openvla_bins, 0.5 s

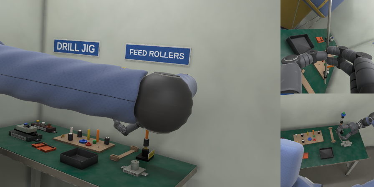R -102 100 1081, -92 17 34, 4 -85 52, 0, tips 0 -11 158, 15 9 159, -15 9 159. Camera 441, 9 -99 -13

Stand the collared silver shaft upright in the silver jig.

147 130 117 73 148 173 0 128 128 128 128 128 128 128 128 128
